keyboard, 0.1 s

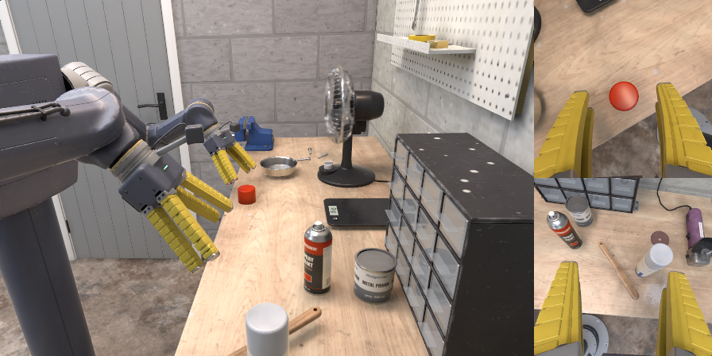R -84 303 498, 67 74 -4, -5 0 -100, 110. L -95 463 1134, 54 79 -30, -48 0 -88, 89. Camera 553, -1 39 92, 100 3 0

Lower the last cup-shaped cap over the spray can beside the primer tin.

R> a3 s1 L> x3
